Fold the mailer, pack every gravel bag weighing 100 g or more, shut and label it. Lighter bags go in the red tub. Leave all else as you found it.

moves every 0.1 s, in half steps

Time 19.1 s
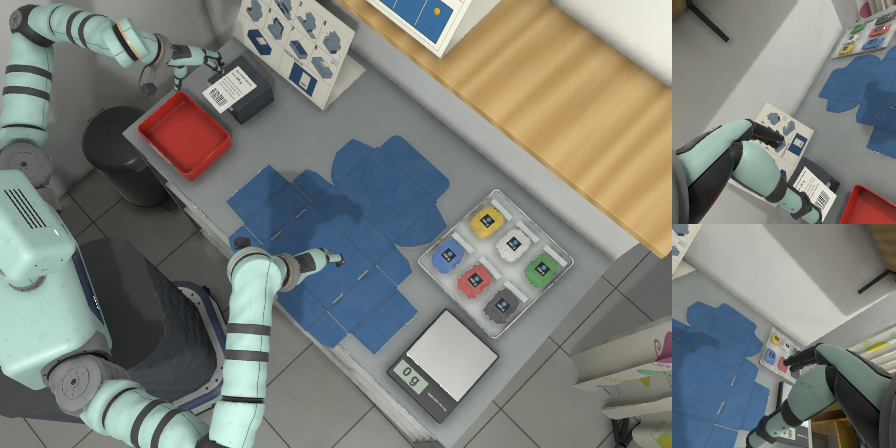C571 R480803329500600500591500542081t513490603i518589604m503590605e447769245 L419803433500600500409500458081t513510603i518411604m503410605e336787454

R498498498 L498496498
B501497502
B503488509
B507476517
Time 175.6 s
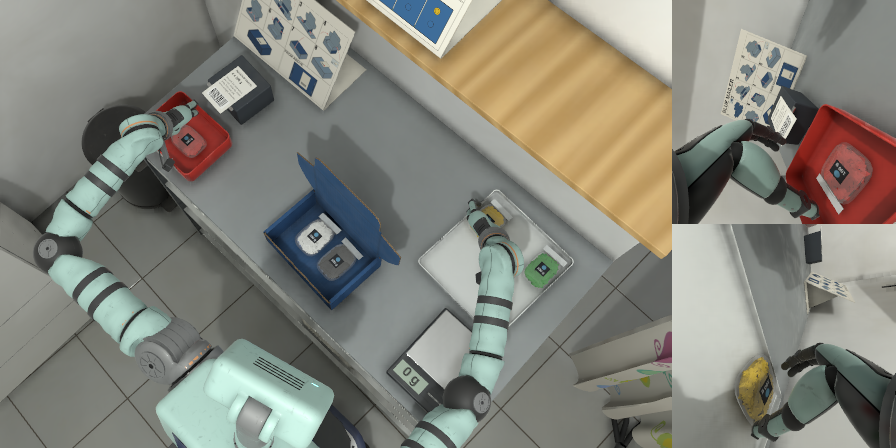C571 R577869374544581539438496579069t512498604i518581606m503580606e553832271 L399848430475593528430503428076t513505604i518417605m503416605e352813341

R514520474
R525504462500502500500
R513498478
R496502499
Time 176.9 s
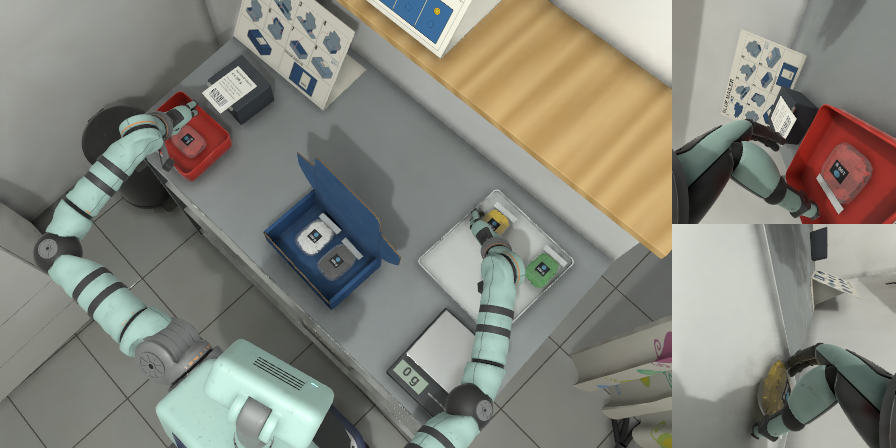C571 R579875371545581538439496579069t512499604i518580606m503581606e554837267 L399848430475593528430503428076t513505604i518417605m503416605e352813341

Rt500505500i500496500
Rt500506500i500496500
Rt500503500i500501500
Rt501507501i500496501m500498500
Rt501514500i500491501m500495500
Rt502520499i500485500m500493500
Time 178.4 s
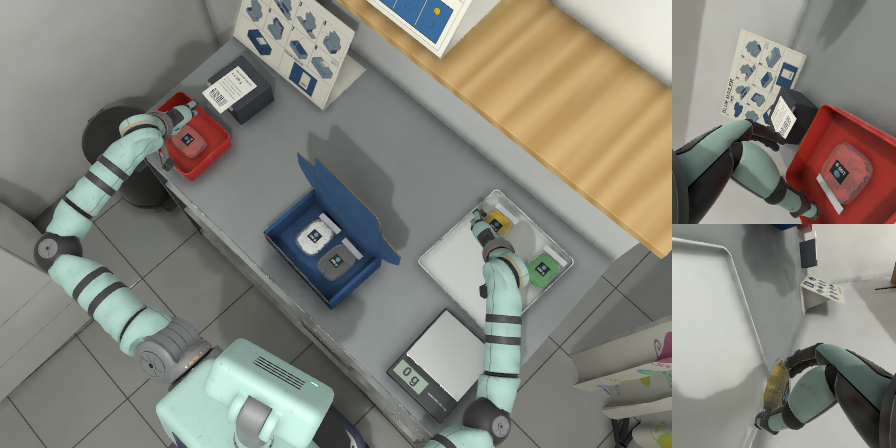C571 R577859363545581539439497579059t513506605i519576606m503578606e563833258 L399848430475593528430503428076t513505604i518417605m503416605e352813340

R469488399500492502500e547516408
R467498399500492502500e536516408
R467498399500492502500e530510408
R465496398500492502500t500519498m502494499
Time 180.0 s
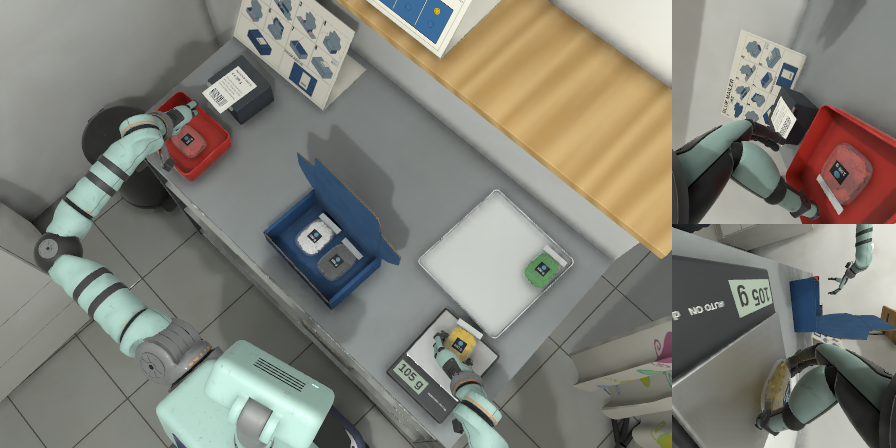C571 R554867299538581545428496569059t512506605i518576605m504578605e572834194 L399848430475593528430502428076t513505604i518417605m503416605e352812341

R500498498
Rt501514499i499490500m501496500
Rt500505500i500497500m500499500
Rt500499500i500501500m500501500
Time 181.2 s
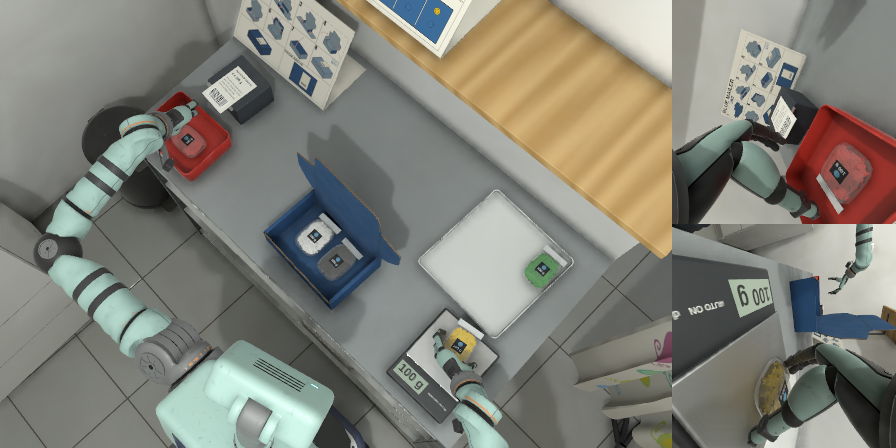C571 R555867299538581545428496569080t512493604i518586605m503586605e572834194 L399848430475593528430503428076t513505604i518417605m503416605e352812341

R500496498488500510500i500499500
R504492501478500518500
R504492501473500523500
R502492500473498523500
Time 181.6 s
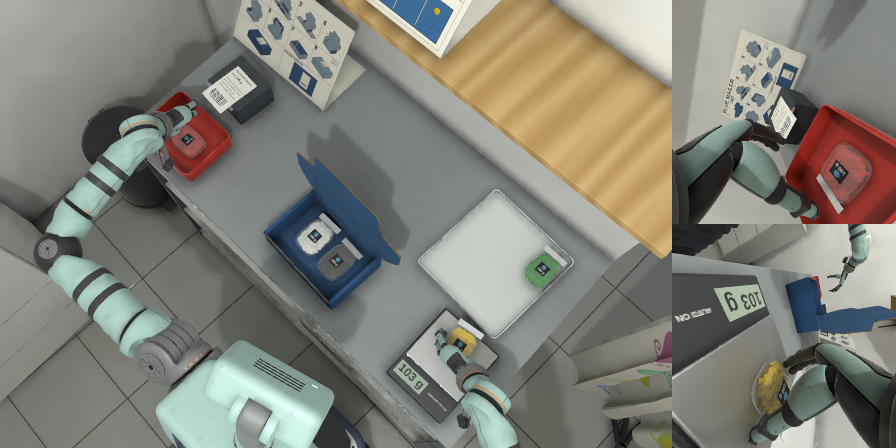C571 R555866299528590532428498569078t512494605i518585605m503585605e575830199 L399848430475593528430503428076t513505604i518417605m503416605e352812341

R502492502473498523500
R502492500475500521500
R502494500485500513500
hold
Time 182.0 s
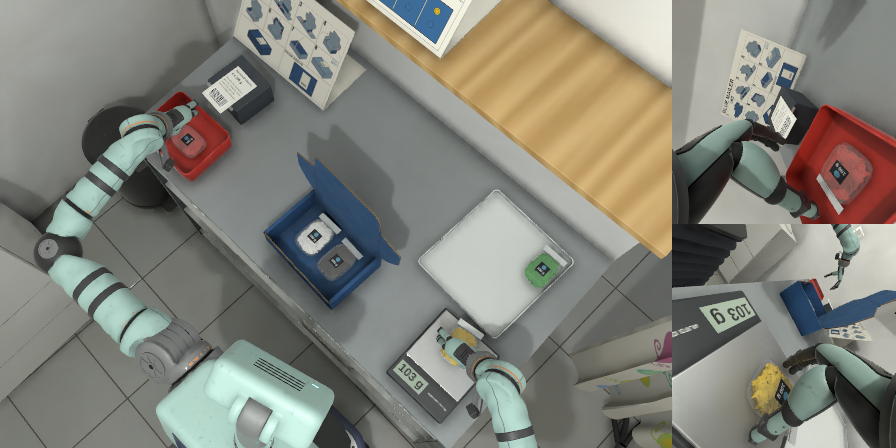C571 R555866300514598516428499569078t512494605i518585605m503585605e576827206 L399848430475593528430503428076t513505604i518417605m503416605e352812341

hold
hold
R499502496t500505500i500494500m500495500
R499506496
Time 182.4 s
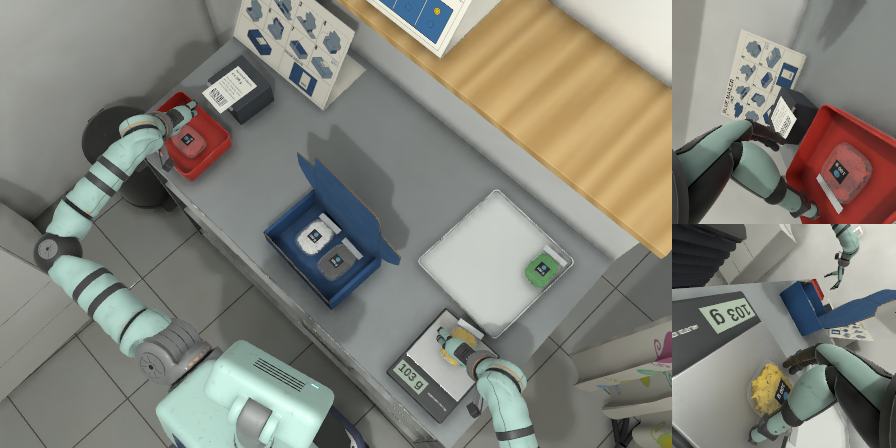C571 R555866299514598516428499569076t512495605i518583605m503584605e576828206 L399848430475593528430503428076t513505604i518417605m503416605e352812341

R500504498i500494500m500495500
Rt500504500i500494500m500495500
Rt500504500i500494500m500495500
Rt500504500i500494500m500495500
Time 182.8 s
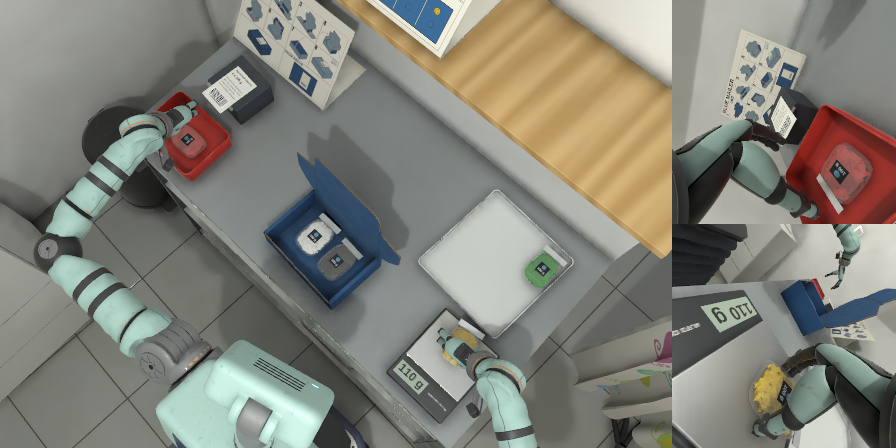C571 R555867300514598516428499569065t512500605i518577605m503578605e576828206 L399848430475593528430503428076t513505604i518417605m503416605e352812341

Rt500499500i500499500m500495500
Rt500505500i500496500m500499500
Rt501513501i500492501m500498500
Rt501522500i500487500m500496500
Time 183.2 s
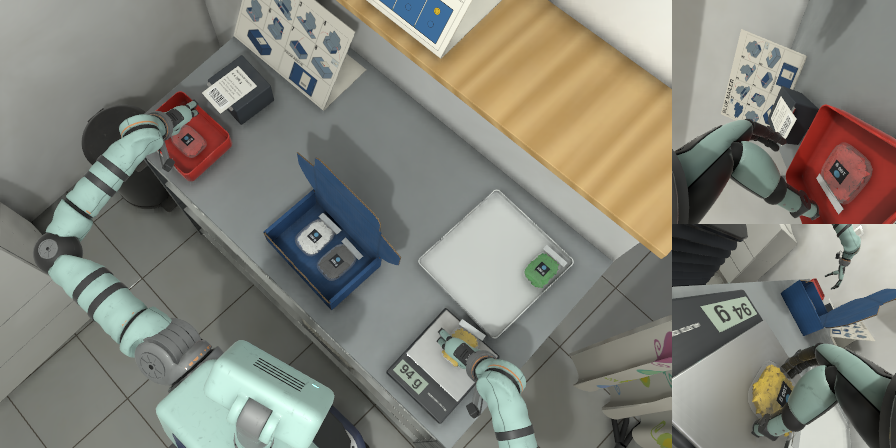C571 R555867300514598516428499569062t513500604i518575605m503576605e576828206 L399848430475593528430503428076t513505604i518417605m503416605e352812341

Rt501522500i500487500m500494500
Rt501521499i500486499
R498490498m500493499
R496452499
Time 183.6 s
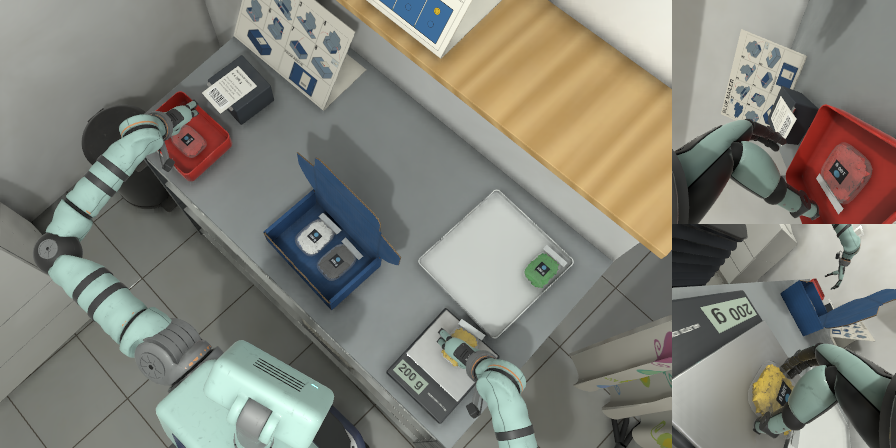C571 R554866300514598516428499569060t512502605i518574605m503575605e576828206 L399848430475593528430503428076t513505604i518417605m503416605e352812341

R489414504
R459418520500502500500
R427446535500504498500
R410472546502504498500
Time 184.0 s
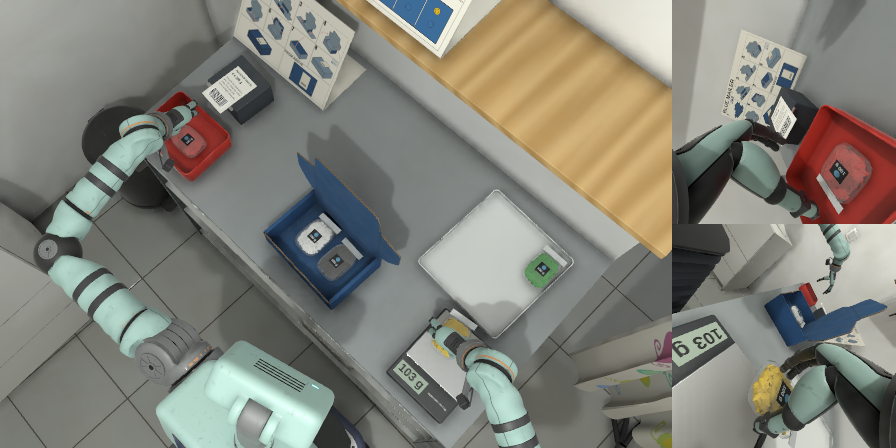C571 R546851304515598516429500570060t513502605i518574605m503575605e578820214 L399848429474592528430503428076t513505604i518417605m503416605e352812341

R405488549502504498500
R403496551502504498500
R405498553502504498500
R406496555502504500500
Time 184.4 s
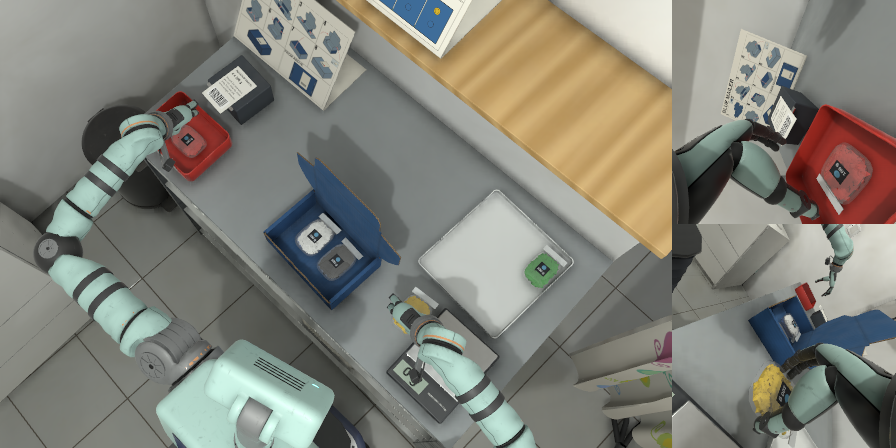C571 R525850316517597516431501572060t513502605i518574605m503575605e576820235 L399848430474593528430502428076t513505604i518417605m503416605e352812341

R409496560
R416496568e453508602
R419496572502502502500
R422498575
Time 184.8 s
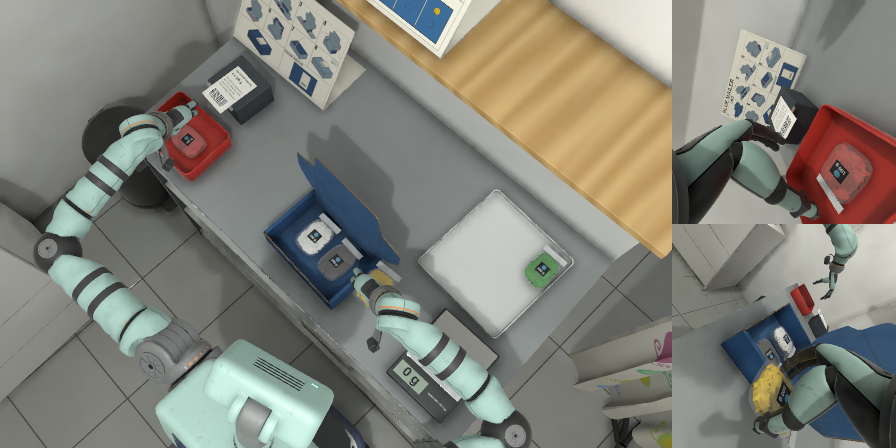C571 R506850332517597515432501574060t513502605i518574605m503575605e566819258 L399848430474593528430502428076t513505604i518417605m503416605e352812341

R426500576502500502500
R428502577
R434514570501500504500
R458538544
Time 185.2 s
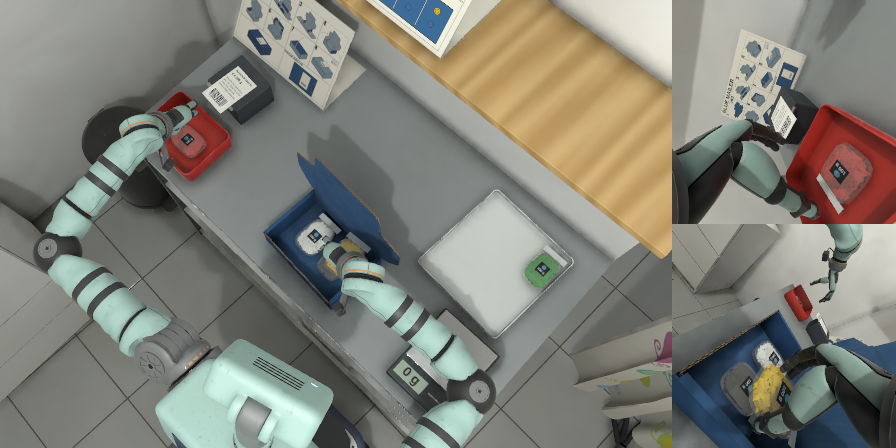C571 R490852349515598514432500574060t513502605i518574605m503575605e551820275 L399848430475593528430503428076t513505604i518417605m503416605e352812341

R484560519
R497570503
R500568498
R501542496
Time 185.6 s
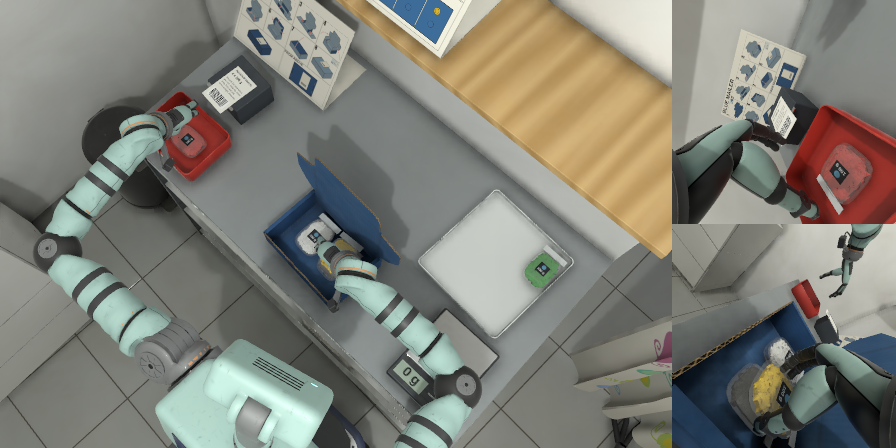C571 R488865351515598514432499574060t513502605i518574605m503575605e548830275 L399848430475593528430503428076t513505604i518417605m503416605e352812341

hold
hold
hold
hold
hold
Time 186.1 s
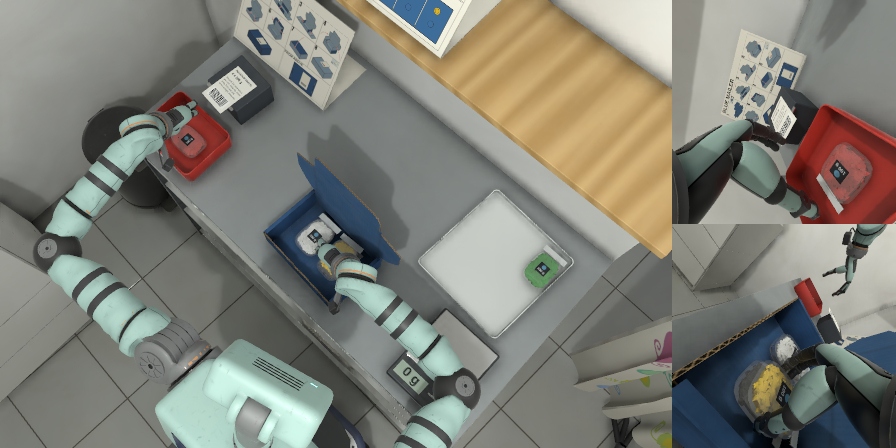C571 R488869351515598515432499574060t513502605i518574605m503575605e548831275 L399848430475593528430503428076t513505604i518417605m503416605e352812341

hold
R502496498
hold
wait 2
R499498496t501510500i499493500m500497500
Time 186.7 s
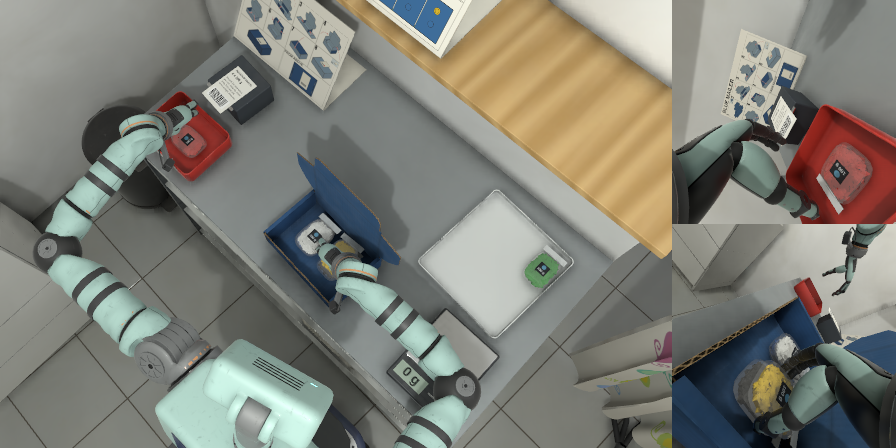C571 R489869352515598515432499574060t513502605i518574605m503575605e548831275 L399848430475593528430503428076t513505604i518417605m503416605e352812341

Rt501500500i500499500m500499500
Rt500499500i500501500m500501500
Rt500499500i500502500m500502500
Rt499499500i500503500m500503500
Rt500498500i500503500m500503500
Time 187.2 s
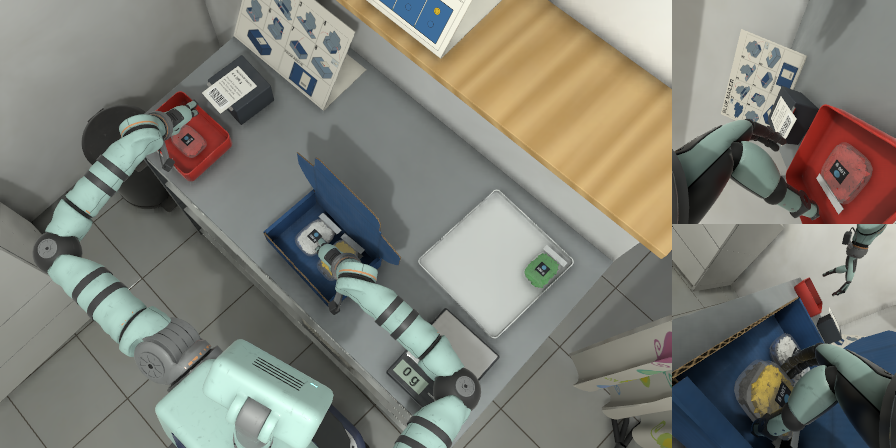C571 R488869351515598515432499574064t513499604i518576605m503576605e548831275 L399848430475593528430503428076t513505604i518417605m503416605e352812341

Rt500498500i500503500m500503500
Rt500499500
Rt500501500
hold
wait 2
